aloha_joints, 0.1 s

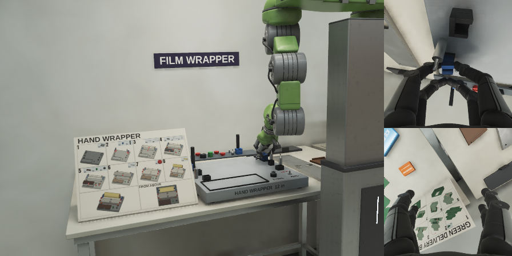R joints 35 18 69 30 108 162 17, 497 -492 313, 0 0 -100, 56 83 0, 126, tips 18 -74 147, 18 74 147, -18 74 147, -18 -74 147. L joints -24 -49 34 109 152 69 100, 386 98 92, 58 -11 -80, -1 99 -14, 18, tips 18 16 146, 18 -18 147, -18 -7 143, -18 5 143. Torso joints 843. Base. Camera -948 864 462, 94 -29 -15, -30 -95 -4
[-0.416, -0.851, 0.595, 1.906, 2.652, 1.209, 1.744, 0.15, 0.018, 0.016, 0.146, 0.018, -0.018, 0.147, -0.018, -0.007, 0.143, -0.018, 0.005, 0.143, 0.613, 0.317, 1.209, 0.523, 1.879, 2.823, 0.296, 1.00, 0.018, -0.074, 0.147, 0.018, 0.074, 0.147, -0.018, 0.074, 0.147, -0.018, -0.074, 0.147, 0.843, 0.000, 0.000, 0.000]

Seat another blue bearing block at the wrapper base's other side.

[-0.472, -0.815, 0.636, 1.860, 2.539, 1.345, 1.734, 0.03, 0.018, 0.010, 0.144, 0.018, -0.007, 0.144, -0.018, -0.009, 0.144, -0.018, 0.007, 0.144, 0.612, 0.318, 1.208, 0.523, 1.879, 2.823, 0.296, 1.00, 0.018, -0.074, 0.147, 0.018, 0.074, 0.147, -0.018, 0.074, 0.147, -0.018, -0.074, 0.147, 0.843, 0.000, 0.000, 0.000]
